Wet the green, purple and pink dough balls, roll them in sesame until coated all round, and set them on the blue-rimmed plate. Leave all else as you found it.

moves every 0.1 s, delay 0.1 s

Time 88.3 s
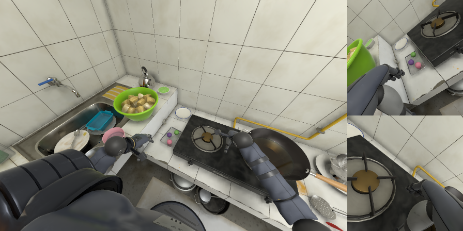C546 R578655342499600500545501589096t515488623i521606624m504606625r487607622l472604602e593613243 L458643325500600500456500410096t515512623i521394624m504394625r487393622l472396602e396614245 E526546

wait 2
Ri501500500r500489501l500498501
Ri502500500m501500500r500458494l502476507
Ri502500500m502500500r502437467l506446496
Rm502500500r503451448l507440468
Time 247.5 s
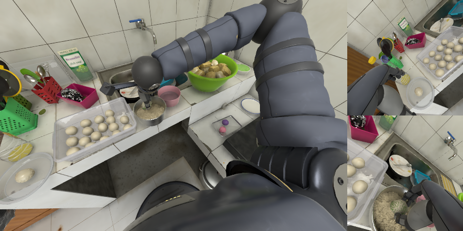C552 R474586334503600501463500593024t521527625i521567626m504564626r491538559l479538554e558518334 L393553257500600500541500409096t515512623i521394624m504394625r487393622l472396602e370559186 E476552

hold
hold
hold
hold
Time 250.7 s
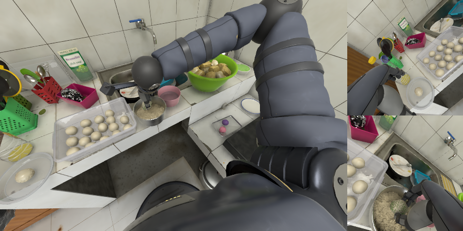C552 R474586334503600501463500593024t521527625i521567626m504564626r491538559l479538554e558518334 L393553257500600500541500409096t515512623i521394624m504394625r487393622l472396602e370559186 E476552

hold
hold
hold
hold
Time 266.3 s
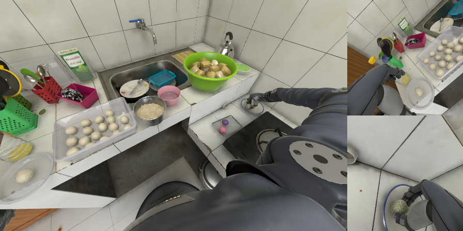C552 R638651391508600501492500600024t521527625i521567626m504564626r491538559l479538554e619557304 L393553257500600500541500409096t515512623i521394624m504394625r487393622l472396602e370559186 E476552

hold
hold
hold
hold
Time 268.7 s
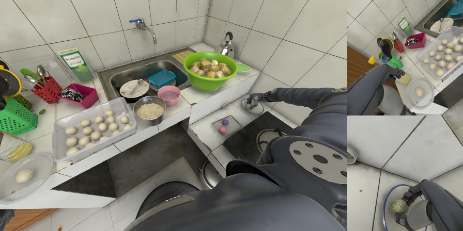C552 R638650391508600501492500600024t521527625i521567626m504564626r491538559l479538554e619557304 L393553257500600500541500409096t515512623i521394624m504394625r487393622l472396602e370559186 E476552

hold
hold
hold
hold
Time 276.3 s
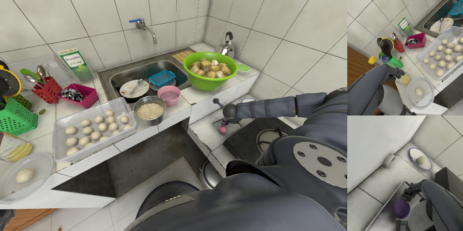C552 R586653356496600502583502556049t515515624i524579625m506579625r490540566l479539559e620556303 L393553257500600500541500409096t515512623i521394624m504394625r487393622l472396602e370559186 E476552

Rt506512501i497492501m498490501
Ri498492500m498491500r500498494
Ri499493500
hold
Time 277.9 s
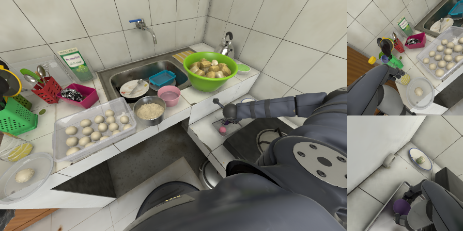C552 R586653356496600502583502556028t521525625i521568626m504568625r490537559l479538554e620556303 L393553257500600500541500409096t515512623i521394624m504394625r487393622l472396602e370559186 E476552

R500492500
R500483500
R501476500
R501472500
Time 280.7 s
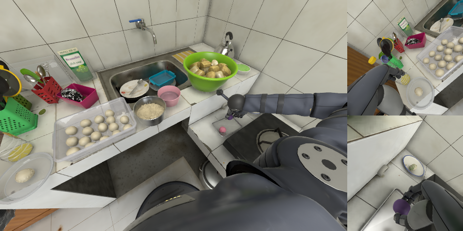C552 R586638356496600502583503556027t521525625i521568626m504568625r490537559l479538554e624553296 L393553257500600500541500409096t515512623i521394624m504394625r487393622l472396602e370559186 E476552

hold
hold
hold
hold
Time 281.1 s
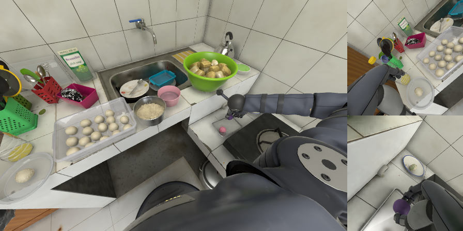C552 R586638356496600502583503556027t521525625i521568626m504568625r490537559l479538554e624553296 L393553257500600500541500409096t515512623i521394624m504394625r487393622l472396602e370559186 E476552

hold
hold
hold
hold
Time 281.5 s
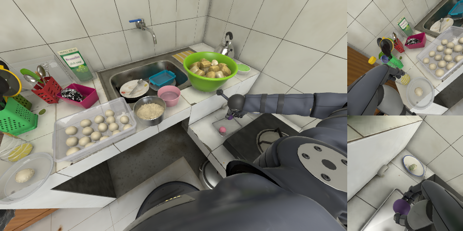C552 R586638356496600502583503556027t521526625i521568626m504568625r490537559l479538554e624553296 L393553257500600500541500409096t515512623i521394624m504394625r487393622l472396602e370559186 E476552

hold
hold
hold
R494493498499496499500
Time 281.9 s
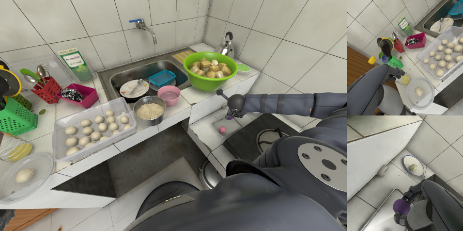C552 R586638356496600502583503556027t521526625i521567626m504568625r490537559l479538554e624553296 L393553257500600500541500409096t515512623i521394624m504394625r487393622l472396602e370559186 E476552

R487487496499492499500
R479482492498488498500
R473479489497484497500
R469477488496483497500
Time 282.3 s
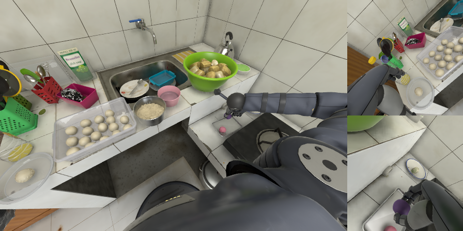C552 R581633354497600499576502565027t521526625i521567626m504568625r490537559l479538554e624553295 L393553257500600500541500409096t515512623i521394624m504394625r487393622l472396602e370559186 E476552

R468476487495483496500
R467474487495483495500
R466472487495484494500
R466469488495484493500e484492526 Le500499500
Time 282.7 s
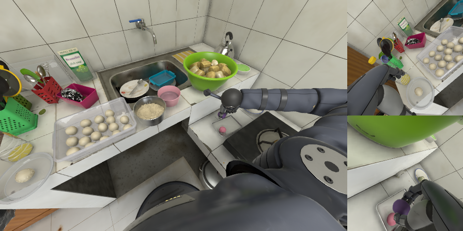C552 R567622348505600493556503583027t521526625i521567626m504568625r490537559l479538554e623553299 L393553257500600500541500409096t515512623i521394624m504394625r487393622l472396602e370559186 E476552

R466468489495484492500
R466465491497484492500
R466465493497484492500
R467464498498484493500
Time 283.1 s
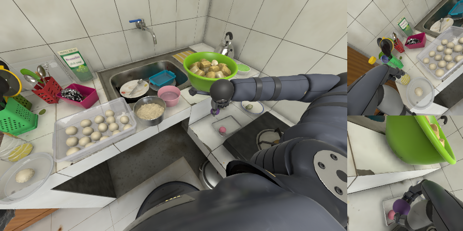C552 R552608343519598490535503594027t521526625i521567626m504568625r490537559l479538554e614549311 L393553257500600500541500409096t515512623i521394624m504394625r487393622l472396602e370559186 E476552

R467464503499484494500
R466467508501483495500
R465470512502482496500
R463474515502482497500e475483516
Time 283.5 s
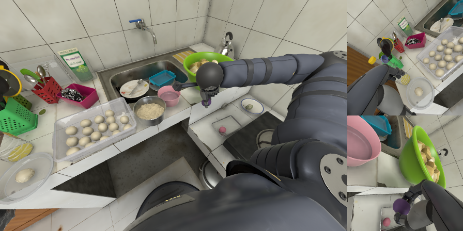C552 R538592344530595495510502599027t521526625i521567626m504568625r490537559l479538554e602542323 L393553257500600500541500409096t515512623i521394624m504394625r487393622l472396602e370559186 E476552

R461480518501482499500e475484513
R458487521501483500500e474489513
R455493522501484501500e472494514
R453500520501486501500e469497515
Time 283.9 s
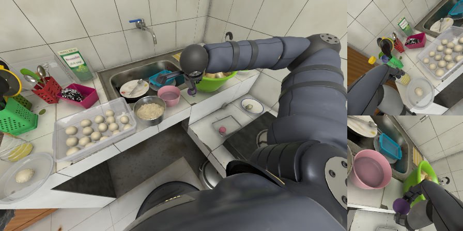C552 R521583352533594506483500599027t521526625i521567626m504568625r490537559l479538554e590535329 L393553257500600500541500409096t515512623i521394624m504394625r487393622l472396602e370559186 E476552

R455505518500488500500e467499514
R462508514500491500500e471501511
R471508510500494500500
R485505505
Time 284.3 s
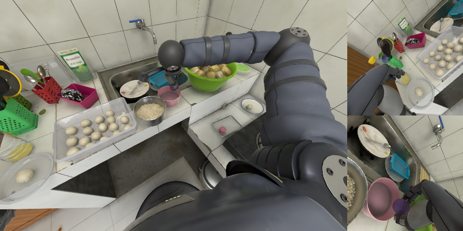C552 R501584360532594512465500594027t521526625i521567626m504568625r490537559l479538554e576534335 L393553257500600500541500409096t515512623i521394624m504394625r487393622l472396602e370560186 E476552

R496502502
hold
hold
hold
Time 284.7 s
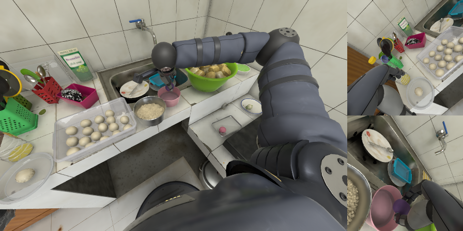C552 R497585361532594513463500593027t521526625i521567626m504568625r490537559l479538554e572535336 L394553257500600500541500409096t515512623i521394624m504394625r487393622l472396602e370559186 E476552

R500500500500499500500
hold
hold
hold
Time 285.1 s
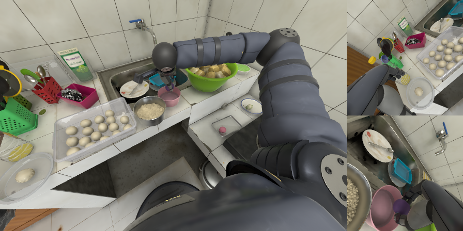C552 R497585362532594513462500592027t521526625i521567626m504568625r490537559l479538554e573535336 L393553257500600500541500409096t515512623i521394624m504394625r487393622l472396602e370559186 E476552

hold
hold
hold
hold
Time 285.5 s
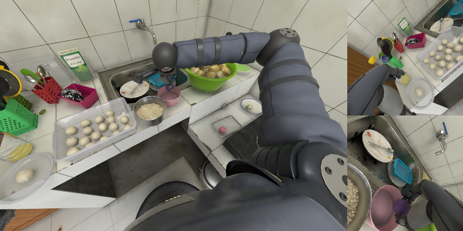C552 R497585361532594513462500592027t521526625i521567626m504568625r490537559l479538554e573535336 L393553257500600500541500409096t515512623i521394624m504394625r487393622l472396602e370559186 E476552

hold
hold
hold
hold
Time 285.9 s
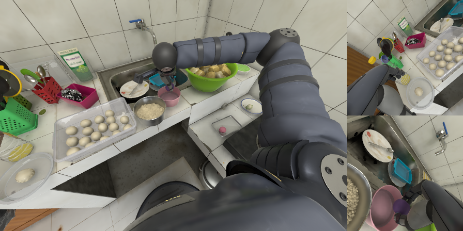C552 R497585362532594513462500592027t521526625i521567626m504568625r490537559l479538554e573535336 L393553257500600500541500409096t515512623i521394624m504394625r487393622l472396602e370559186 E476552

hold
hold
hold
hold
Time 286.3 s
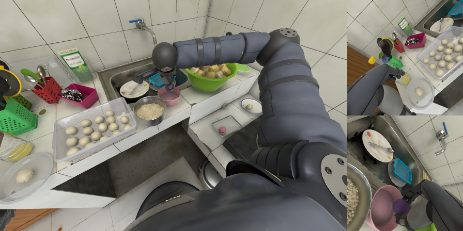C552 R497585362532594513462500592027t521526625i521567626m504568625r490537559l479538554e573535336 L393553257500600500541500409096t515512623i521394624m504394625r487393622l472396602e370559186 E476552

hold
hold
hold
hold
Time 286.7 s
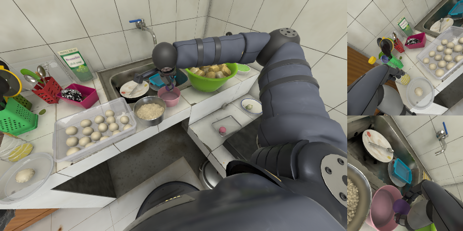C552 R497585362532594513462500592027t521526625i521567626m504568625r490537559l479538554e573535336 L393553257500600500541500409096t515512623i521394624m504394625r487393622l472396602e370559186 E476552

hold
hold
hold
hold
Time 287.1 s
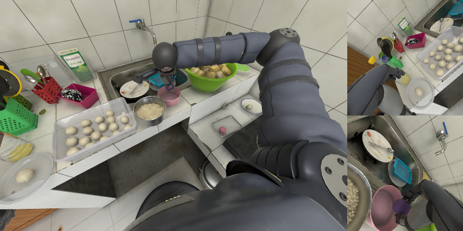C552 R497585362532594513462500592027t521526625i521567626m504568625r490537559l479538554e573535336 L393553257500600500541500409096t515512623i521394624m504394625r487393622l472396602e370559186 E476552

hold
hold
hold
hold
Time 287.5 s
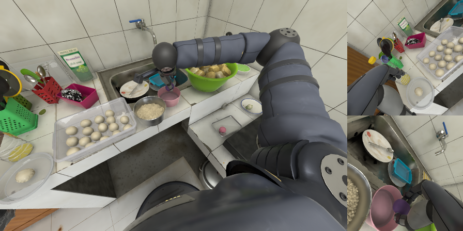C552 R497585362532594513462500592027t521526625i521567626m504568625r490537559l479538554e573535336 L393553257500600500541500409096t515512623i521394624m504394625r487393622l472396602e370559186 E476552

hold
hold
hold
hold
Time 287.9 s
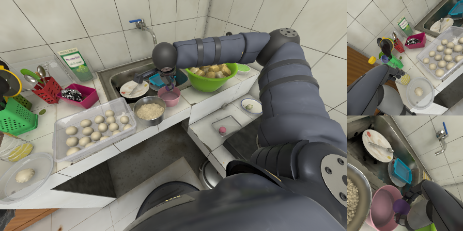C552 R497585362532594513462500592027t521526625i521567626m504568625r490537559l479538554e573535336 L393553257500600500541500409096t515512623i521394624m504394625r487393622l472396602e370559186 E476552

hold
hold
hold
hold
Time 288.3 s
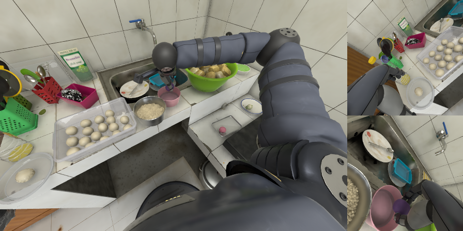C552 R497585362532594513462500592027t521526625i521567626m504568625r490537559l479538554e573535336 L393553257500600500541500409096t515512623i521394624m504394625r487393622l472396602e370559186 E476552

hold
hold
hold
hold
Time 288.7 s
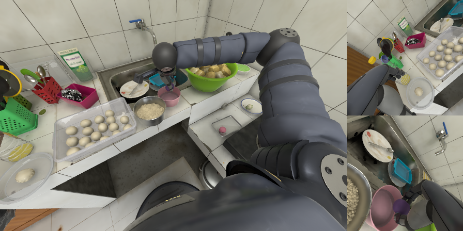C552 R497585362532594513462500592027t521526625i521567626m504568625r490537559l479538554e573535336 L393553257500600500541500409096t515512623i521394624m504394625r487393622l472396602e370559186 E476552

hold
hold
hold
hold
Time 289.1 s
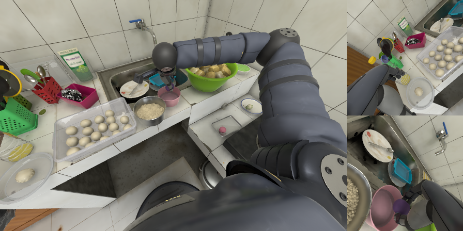C552 R497585362532594513462500592027t521526625i521567626m504568625r490537559l479538554e573535336 L393553257500600500541500409096t515512623i521394624m504394625r487393622l472396602e370559186 E476552

hold
hold
hold
hold
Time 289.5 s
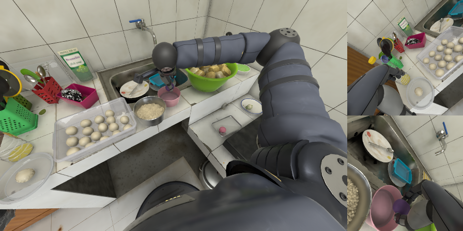C552 R497585362532594513462500592027t521526625i521567626m504568625r490537559l479538554e573535336 L393553257500600500541500409096t515512623i521394624m504394625r487393622l472396602e370559186 E476552

hold
hold
hold
hold
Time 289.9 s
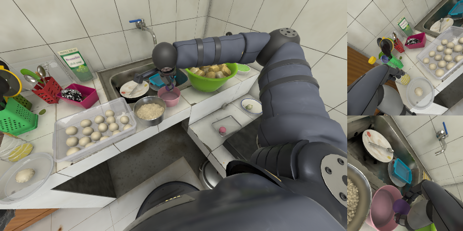C552 R497585362532594513462500592027t521526625i521567626m504568625r490537559l479538554e573535336 L393553257500600500541500409096t515512623i521394624m504394625r487393622l472396602e370559186 E476552

hold
hold
hold
hold
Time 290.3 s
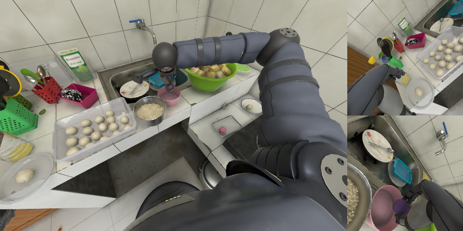C552 R497585362532594513462500592027t521526625i521567626m504568625r490537559l479538554e573535336 L393553257500600500541500409096t515512623i521394624m504394625r487393622l472396602e370559186 E476552

hold
hold
hold
hold
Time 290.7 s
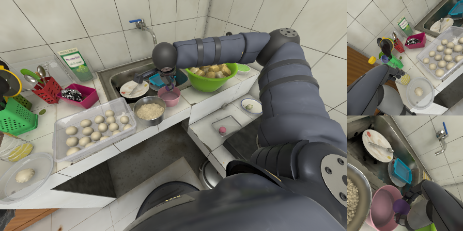C552 R497585362532594513462500592027t521526625i521567626m504568625r490537559l479538554e573535336 L393553257500600500541500409096t515512623i521394624m504394625r487393622l472396602e370559186 E476552

hold
hold
hold
hold
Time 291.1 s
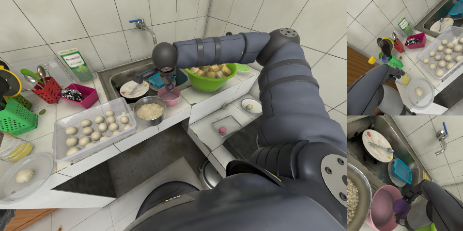C552 R497585362532594513462500592027t521526625i521567626m504568625r490537559l479538554e573535336 L393553257500600500541500409096t515512623i521394624m504394625r487393622l472396602e370559186 E476552

hold
hold
hold
hold
